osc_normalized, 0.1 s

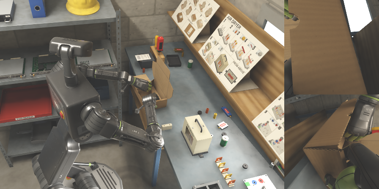R 545 -27 888, 59 -16 -79, 20 98 -4, 16, tips 17 41 120, 20 74 126, 4 70 125, -12 66 121, -27 65 109. L 614 159 868, 76 17 -63, -27 96 -5, 0, tips 8 -38 123, 20 -51 124, 5 -52 125, -12 -52 122, -29 -52 110. Base. Camera -279 -985 2121, 44 60 -67, 83 -56 4

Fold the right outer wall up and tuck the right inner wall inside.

[0.002, -0.003, -0.004, 0.000, 0.000, 0.000, 0.98, 0.000, 0.000, 0.000, 0.000, 0.000, 0.000, 0.000, 0.000, 0.000, 0.000, 0.000, 0.000, 0.000, 0.000, 0.000, 0.000, 0.000, 0.000, 0.000, 0.000, 0.000, 1.00, 0.000, 0.000, 0.000, 0.000, 0.000, 0.000, 0.000, 0.000, 0.000, 0.000, 0.000, 0.000, 0.000, 0.000, 0.000, 0.000, 0.000, 0.000]
